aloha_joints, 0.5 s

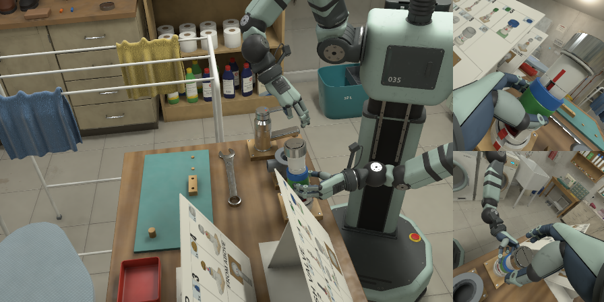R joints 167 12 -44 122 -53 -42 -50, 357 -283 292, -19 18 -96, 69 73 0, 72, tips 12 -3 104, 20 82 105, 5 82 105, -8 34 56. L joints 74 -2 49 87 -40 25 -18, 405 -249 109, -20 -97 -15, -98 21 0, 51, tips 12 -7 105, 20 -70 105, 6 -71 105, -8 -35 48. Torso joints 741. Base. Camera 1326 -134 950, -74 -26 -62, -29 95 -6
[1.291, -0.028, 0.855, 1.514, -0.706, 0.443, -0.307, 0.63, 0.012, -0.007, 0.105, 0.020, -0.070, 0.105, 0.006, -0.071, 0.105, -0.008, -0.035, 0.048, 2.917, 0.217, -0.765, 2.138, -0.929, -0.727, -0.881, 0.90, 0.012, -0.003, 0.104, 0.020, 0.082, 0.105, 0.005, 0.082, 0.105, -0.008, 0.034, 0.056, 0.741, 0.000, 0.000, 0.000]

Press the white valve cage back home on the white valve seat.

[1.234, -0.030, 0.856, 1.522, -0.803, 0.517, -0.368, 0.45, 0.016, -0.047, 0.093, 0.019, -0.049, 0.101, 0.004, -0.050, 0.099, -0.008, -0.036, 0.047, 2.917, 0.217, -0.765, 2.138, -0.928, -0.727, -0.881, 0.90, 0.012, -0.003, 0.104, 0.020, 0.082, 0.105, 0.005, 0.082, 0.105, -0.008, 0.034, 0.055, 0.741, 0.000, 0.000, 0.000]
